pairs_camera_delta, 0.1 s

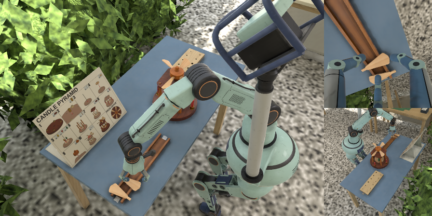R -114 294 1203, 2 64 77, -2 77 -64, 65, tips 0 -41 146, 35 20 147, -35 20 147. Base. Camera 1186, 1 -65 -76

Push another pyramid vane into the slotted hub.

position x=-10 y=+26 z=+6 rotation rx=-0.8 ry=-1.2 rz=+0.1 grip=+1 thumb thumb_x=+0 thumb_y=-1 thumb_z=+0 index index_x=+1 index_y=+1 index_z=+0 middle middle_x=-1 middle_y=+1 middle_z=+0
